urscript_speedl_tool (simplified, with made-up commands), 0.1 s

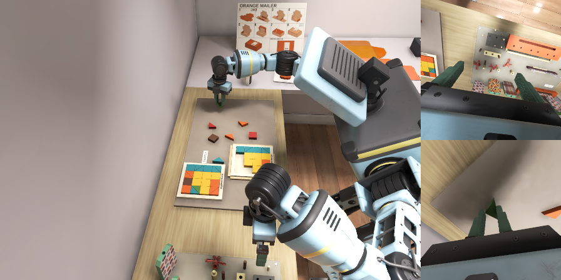R 6 966 1243, 0 100 1, 88 1 -48, 24. L 91 707 368, 0 100 0, -11 0 -99, 110. Base. Camera 1831, -3 70 71, 100 4 0

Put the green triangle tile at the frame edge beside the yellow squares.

right: speedl(in_tool([-0.105, 0.127, -0.035, 0.00, -0.01, 0.78]), a=5)
right: rq_move(222)
left: speedl(in_tool([0.000, 0.000, 0.000, 0.00, 0.00, 0.00]), a=5)
left: rq_move(0)
set_base([0.000, 0.000, 0.00])
